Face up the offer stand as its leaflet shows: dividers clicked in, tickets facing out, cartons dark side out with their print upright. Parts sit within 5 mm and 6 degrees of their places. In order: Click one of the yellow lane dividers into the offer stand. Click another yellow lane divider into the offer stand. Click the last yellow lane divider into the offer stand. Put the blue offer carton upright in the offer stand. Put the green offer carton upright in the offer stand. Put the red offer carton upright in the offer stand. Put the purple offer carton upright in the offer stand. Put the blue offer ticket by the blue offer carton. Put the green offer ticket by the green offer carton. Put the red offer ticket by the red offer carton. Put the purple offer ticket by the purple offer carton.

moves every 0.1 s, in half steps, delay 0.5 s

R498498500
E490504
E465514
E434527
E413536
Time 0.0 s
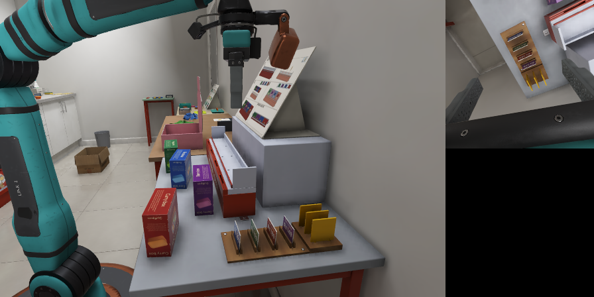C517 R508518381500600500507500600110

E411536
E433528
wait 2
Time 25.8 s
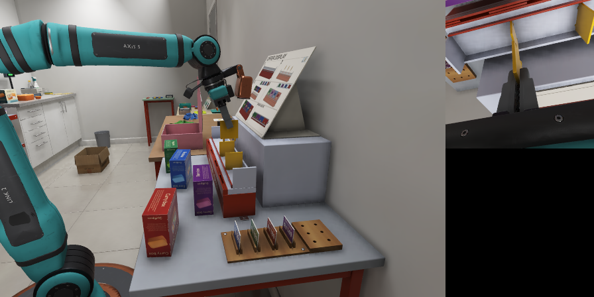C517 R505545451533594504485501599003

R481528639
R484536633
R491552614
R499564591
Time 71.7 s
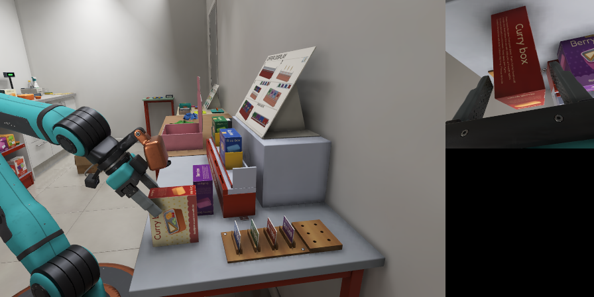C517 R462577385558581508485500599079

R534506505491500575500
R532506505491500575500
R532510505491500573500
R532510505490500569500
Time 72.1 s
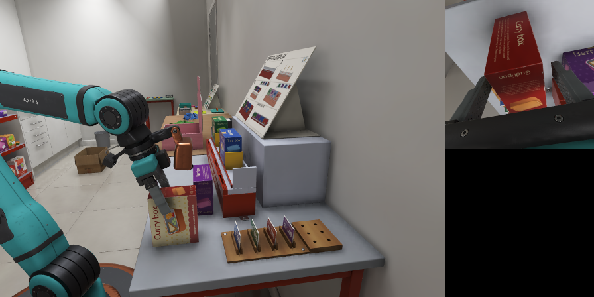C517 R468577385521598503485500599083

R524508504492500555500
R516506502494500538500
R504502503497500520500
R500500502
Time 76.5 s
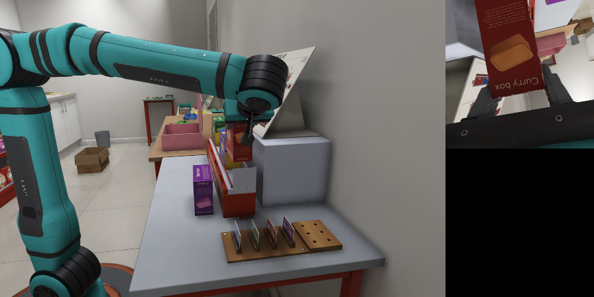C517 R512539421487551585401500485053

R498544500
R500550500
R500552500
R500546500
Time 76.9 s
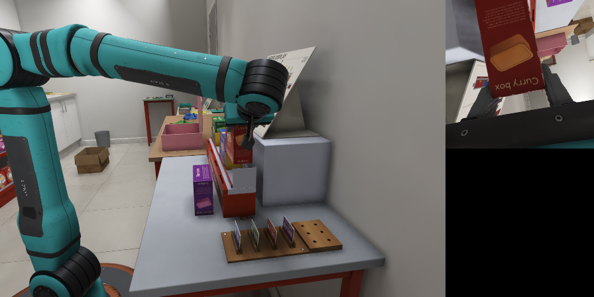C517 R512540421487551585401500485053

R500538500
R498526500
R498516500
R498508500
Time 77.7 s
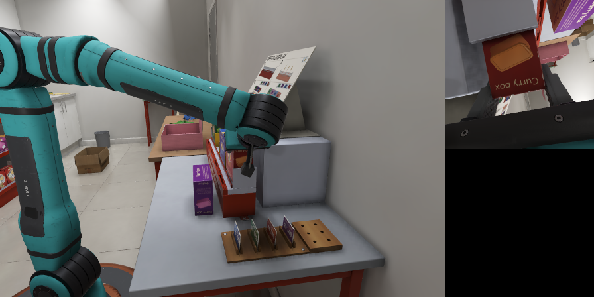C517 R512556421487551585401500485053

hold
hold
R498498500
R501488482
R504470454
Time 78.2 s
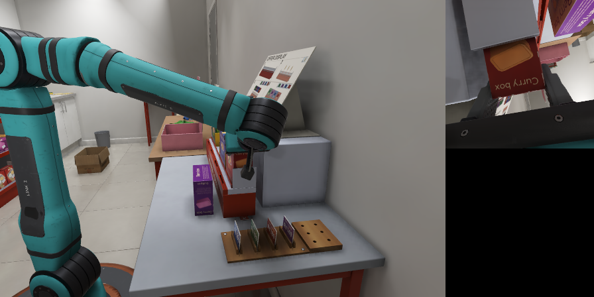C517 R512557421487551585401500485053

R501456436496500499500
R491450436490500499500
R467456463476500497500
R437468501458500494500
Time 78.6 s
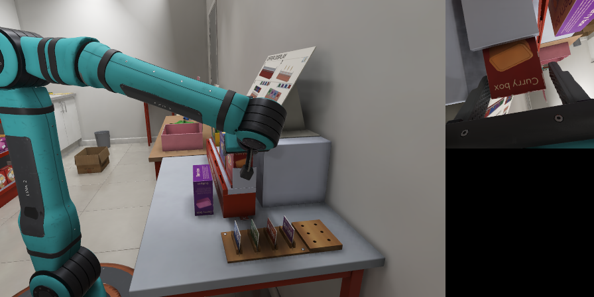C517 R512557421488551585401500486076

R410480538443498492497
R395488558433500491500
R402500561431500490500
R421512555437502491500
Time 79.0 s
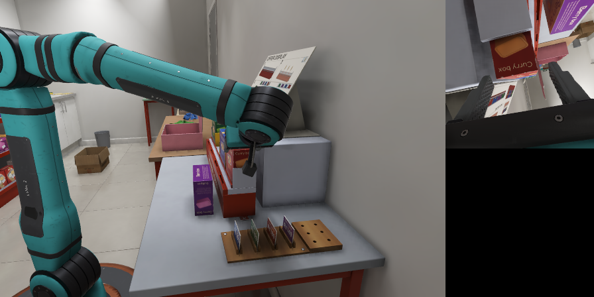C517 R512550411488554583401500486076

R444526551443500492500
R459536549446500493500
R467542550446500493497
R473546551449502491500
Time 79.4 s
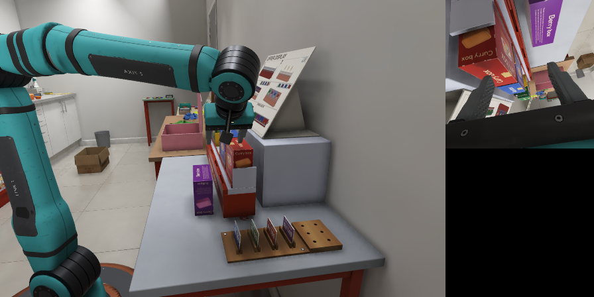C517 R498546416490577563401499486073

R479552552449500491500
R485560553449500491500
R489564553448500494500
R492558547456502495500
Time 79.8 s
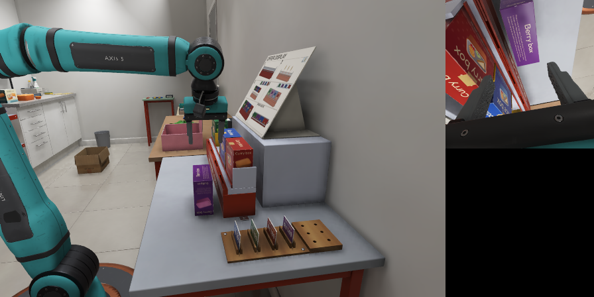C517 R487551426495596529401499487073

R493544537467500494500
R495524522480500496500
hold
hold
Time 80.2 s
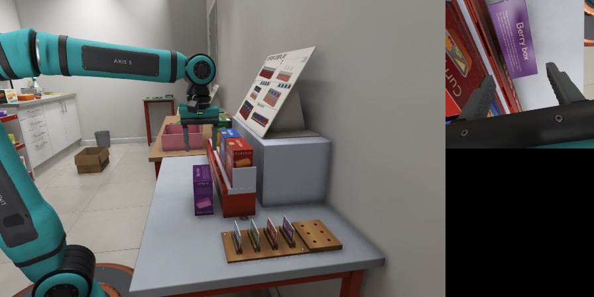C517 R483561435500600495401500488070

hold
hold
hold
R499526492
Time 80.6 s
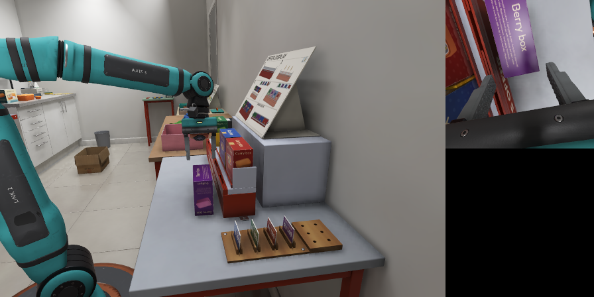C517 R482570442504596471401500488070

R500552484
R501564478
R500556480
R498538486
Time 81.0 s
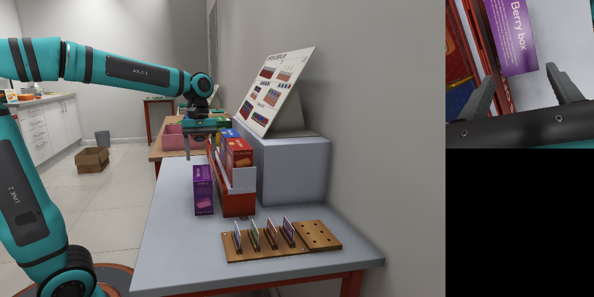C517 R482570443504596471401500488070

R499522492
hold
R498502498
hold
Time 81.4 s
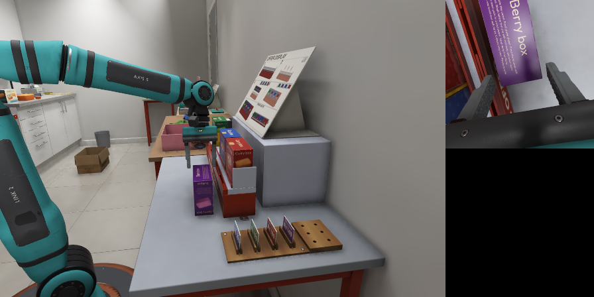C517 R482579440504596471401500488070

R498498500500502500476
hold
hold
hold
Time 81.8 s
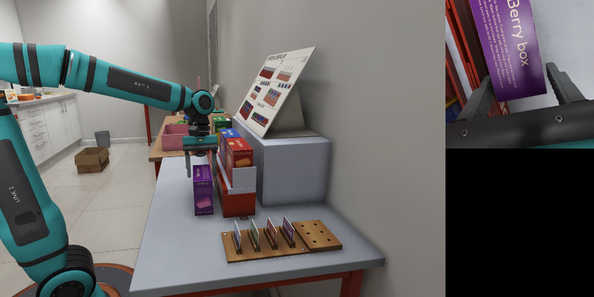C517 R482583439504596471401500488070

hold
hold
R496470500514498502490
R492444499528498505500
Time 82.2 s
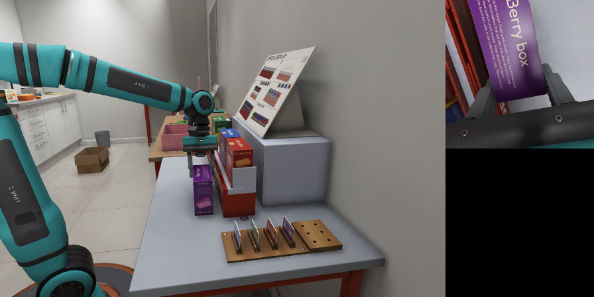C517 R482583439503596471401500489053

R488430497547500507500
R489436495559500509500
R489444493568500508500
R487450490570498508500
R487460488569500508500
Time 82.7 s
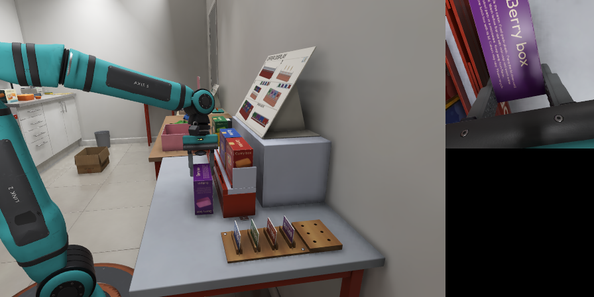C517 R482581439503597475401500488053

R488468486569500509500
R490480487569500509500
R490490485571498509500
R490502485571498509500
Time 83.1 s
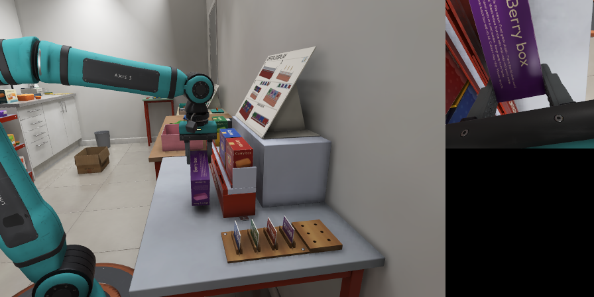C517 R480570438497599513401499488053

R488510482571500510500
R488516484569500510500
R488522484567500510500
R492530487554500506500
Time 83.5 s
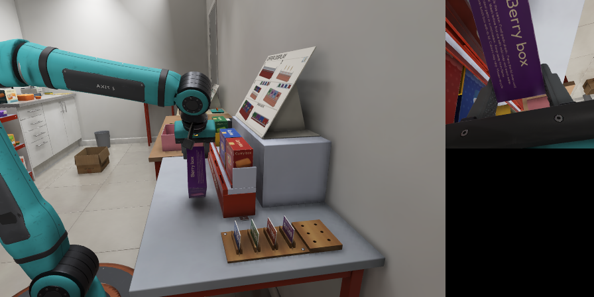C517 R478565435491580560401499486053

R493536491536500505500
R494532497518498503500
R496520499
R498508500
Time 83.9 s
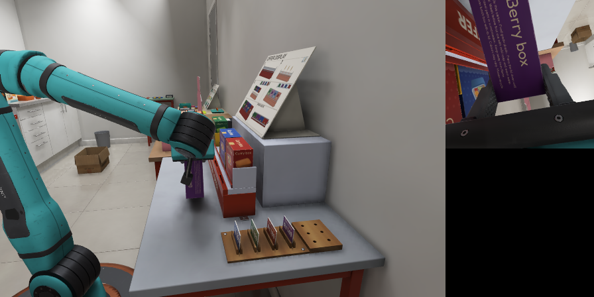C517 R476568432487545589401499486053

R498502500500500500523
hold
hold
hold
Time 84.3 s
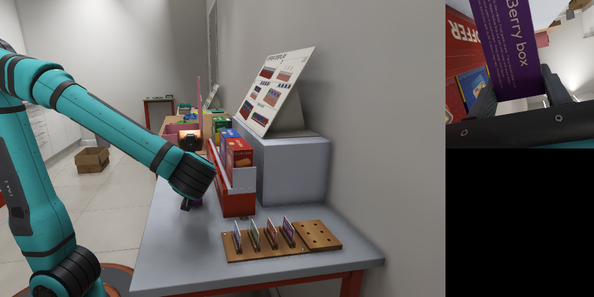C517 R476573431486529595401500485053

R498498502496500499500
R497500508476500496500
R496502514454500493503
R495502518439500491500
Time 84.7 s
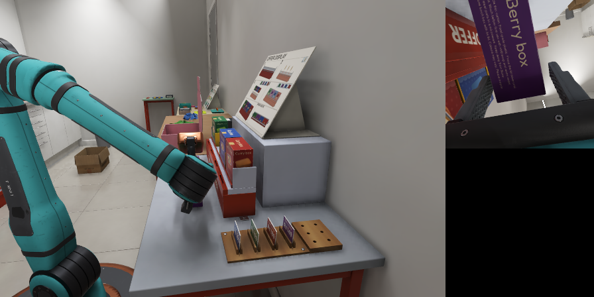C517 R476574431486529595401500485076

R496502516435500490500
R496502514433500488500
R496502512433500488503
R497502510433500488500
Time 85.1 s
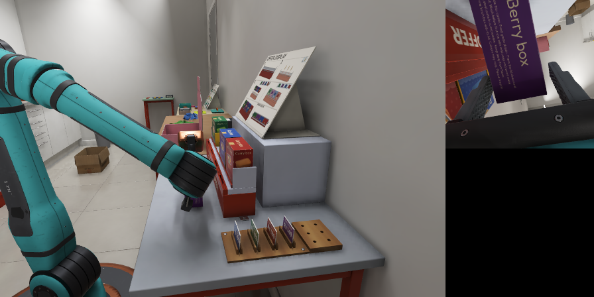C517 R475574432486541590401499485079

R498504510433502488500
R498502510433500488500
R497502510433500488500
R497502508435500490500
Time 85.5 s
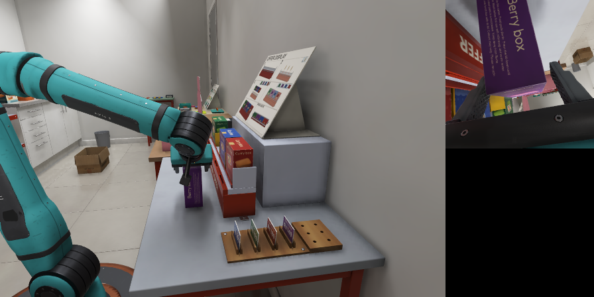C517 R475575435489571569401499485082

R497502508435500490503
R499502508435500490500
R499502510433500488500
R497502510433500490500
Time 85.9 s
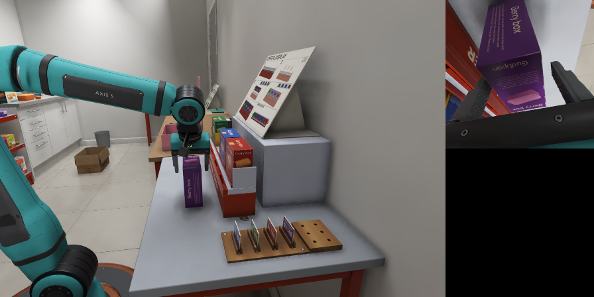C517 R475576437496596528401500485082

R497502510433500490500
R497502510433500490500
R497502510433500490500
R496500512437500491500
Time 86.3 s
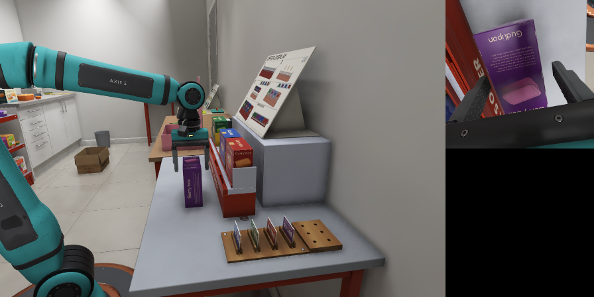C517 R474577438501600491401500486085

R496500512441500491500
R497498508456500494500
R497498506470500496500
hold
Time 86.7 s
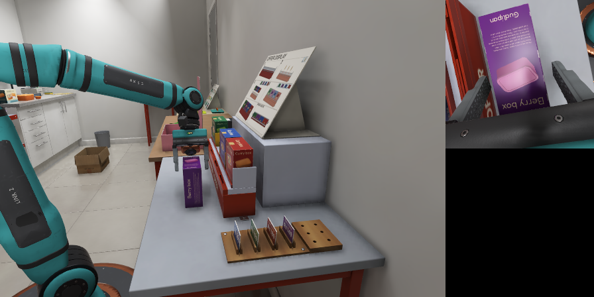C517 R474578440508584446401500486085

hold
hold
hold
hold
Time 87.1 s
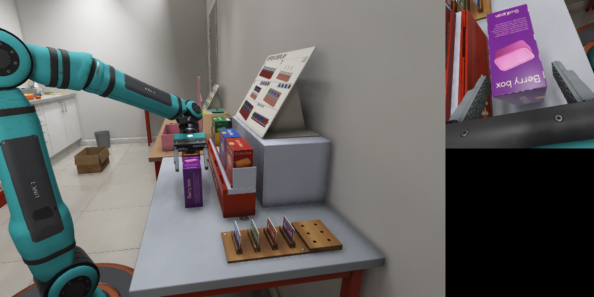C517 R474578442511565425401500485085

R498498498500500500461
hold
hold
hold
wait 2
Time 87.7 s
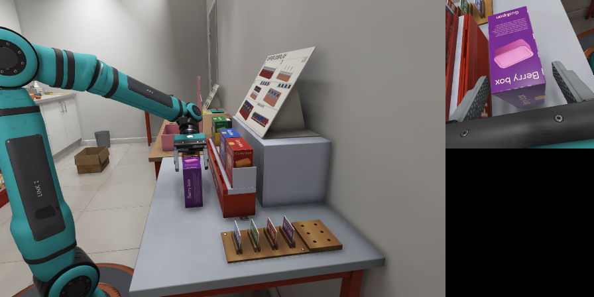C517 R474578442512562422401500485085

R498480498502500500500
R499448496506500501490
R499410494518500503500
R498384488534500505500
R500372484549500507500
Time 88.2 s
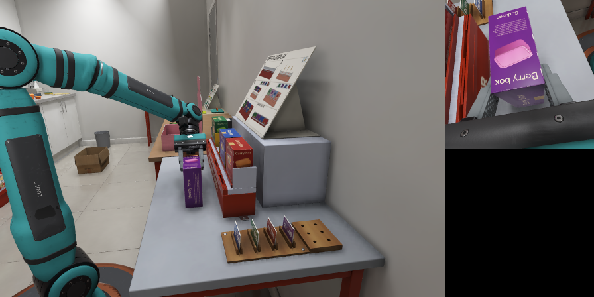C517 R474578442512562422401500485053

R503366482559500509500
R509370493564500507500
R517380509568500508500
R528398532570500508500
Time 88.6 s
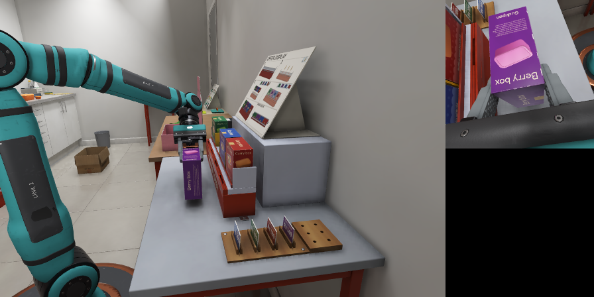C517 R474568442511567427401500485053

R539416554571500510500
R546436573571500510500
R554452589569500510500
R556464599570500508500
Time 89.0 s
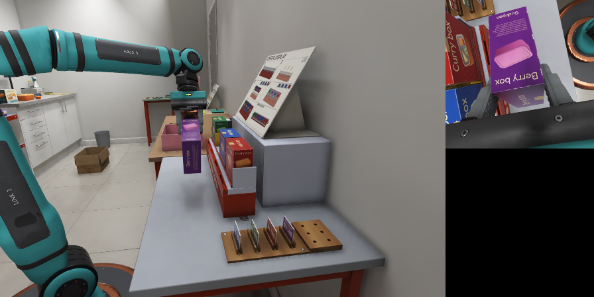C517 R476542440505593462401500485053

R559472608569500510500
R558478610567500510500
R558484612565502510500
R552494609553502508500
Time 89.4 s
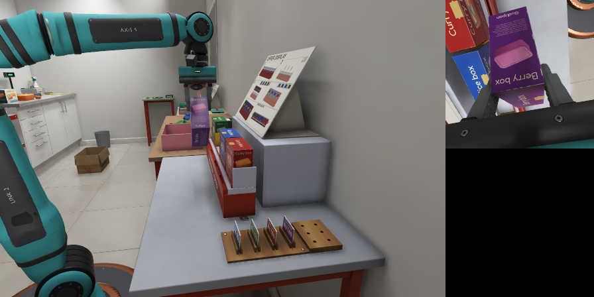C517 R482530450499600502401499485053

R546506598536500505500
R531520575518500503500
R518528545
R503526519
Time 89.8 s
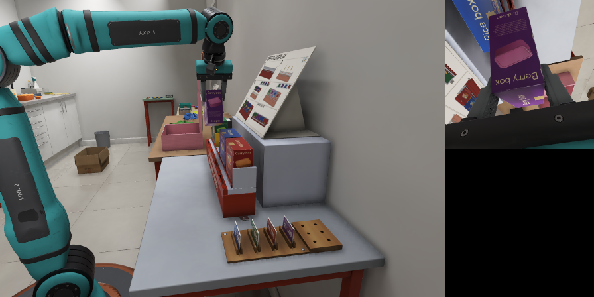C517 R493524470493590543401500485053

R497516504
hold
hold
hold
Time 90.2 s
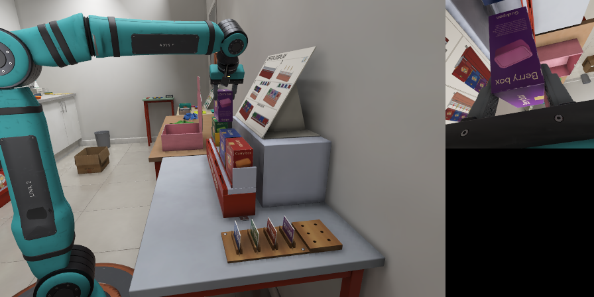C517 R502527487491579561401500485053

R498532498
R498562498
R498574498
R496562497
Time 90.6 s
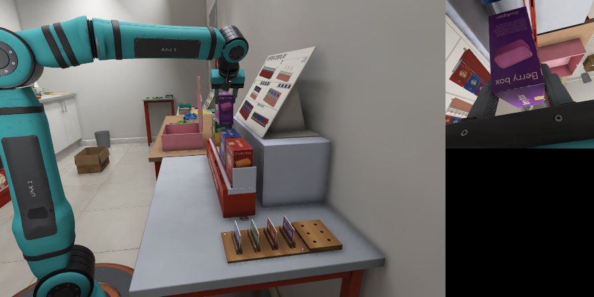C517 R502529488491579561401500485053

R496548497
R496542497
R498548500
R498558500
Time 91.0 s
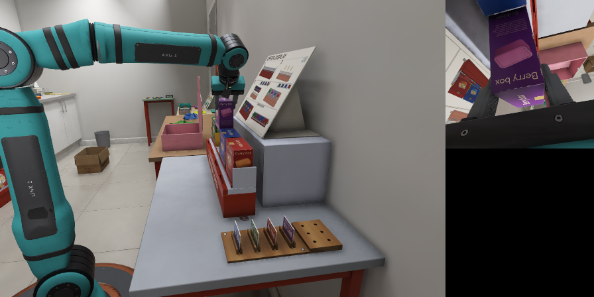C517 R502538488491579561401500485053

R500558500
R500548498
R500532498
R500522498
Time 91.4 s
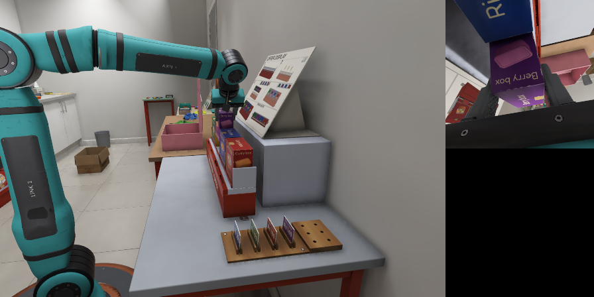C517 R502547488491579561401500485053

R498510498
hold
hold
hold
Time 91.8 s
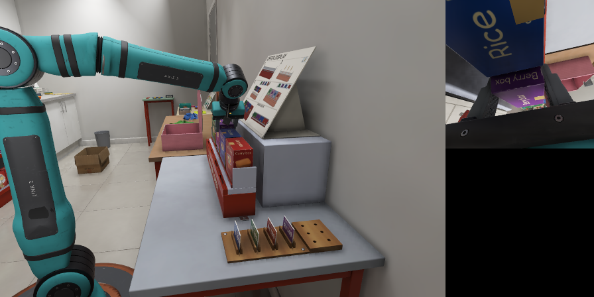C517 R502556488491579561401499485053

hold
hold
hold
hold
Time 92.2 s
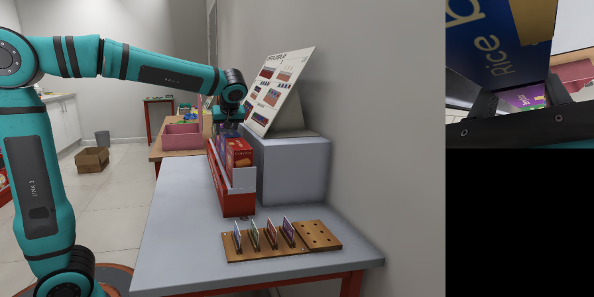C517 R502559488491579561401500485053

R498496498
hold
hold
R498496498500500498523
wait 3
R498484488
R501458468
R501434441498504500500
R500426419496510501500
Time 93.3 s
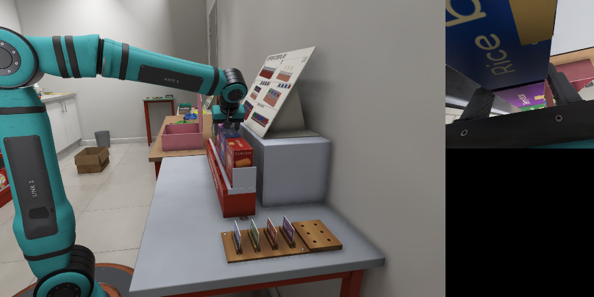C517 R502559488491579561401500485075

R488440397492522503500
R474466380485538504500
R461486366482550504500
R457498361480558504500
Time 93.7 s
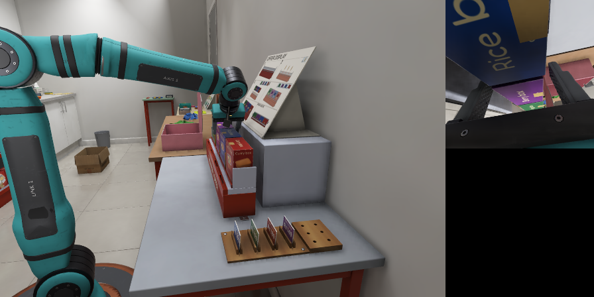C517 R502556486491579561401500485076

R459504360482560501500
R464512360486562498500
R470522359489564497500
R478534359492566495500
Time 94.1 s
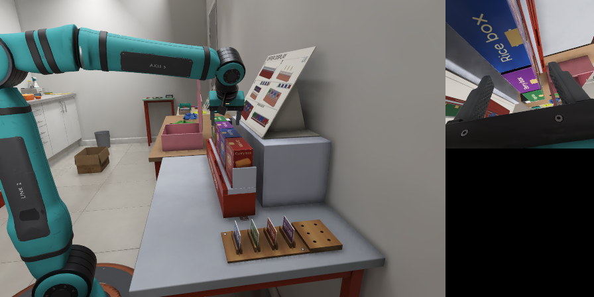C517 R501546468497582558400498498076

R490546360494564492503
R500556363496564490500
R508566370500562490500
R516576375500560489500
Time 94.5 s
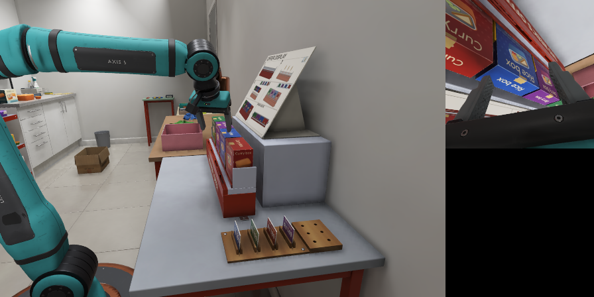C517 R494546443515587547406498534076

R523582379503556487500
R528586382506554485500
R528586386507552484500
R526582392509550482500
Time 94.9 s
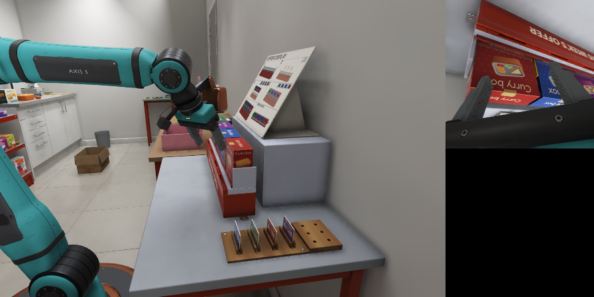C517 R492553418535587534427502569079

R523570408508542484500
R517552430508530488500
R511532455504520493500
hold
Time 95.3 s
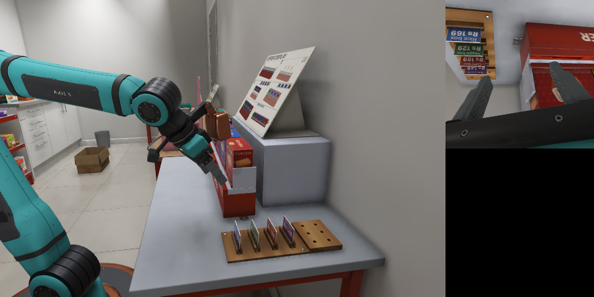C517 R496568396551583522456504590079

R499504494500504498500
hold
hold
hold
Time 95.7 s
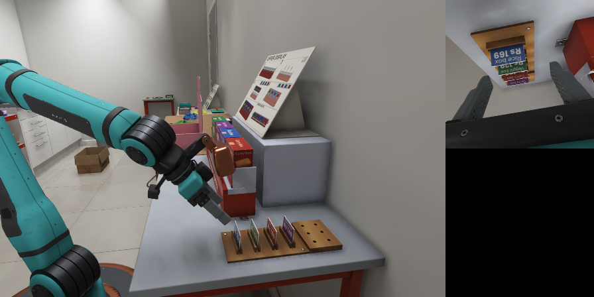C517 R501582378564576511483500598079

hold
hold
R500500502
hold
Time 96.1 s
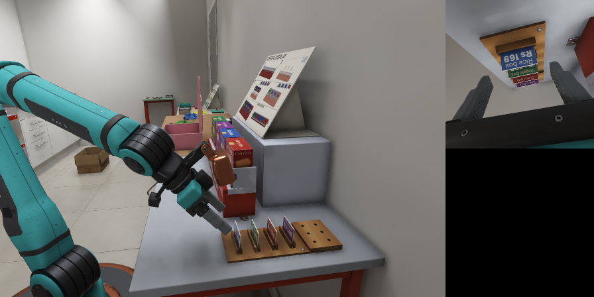C517 R501583376565575510486500599079

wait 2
R516516502500500498500
R532536503
R540544504500500498500
R532536503500500498500
R520522503
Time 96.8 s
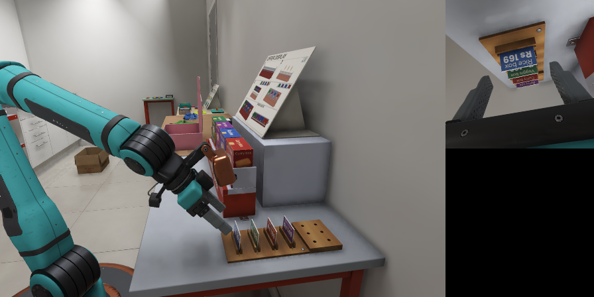C517 R501583376565575510486500599079

R512512502500500498476
hold
hold
R498498500
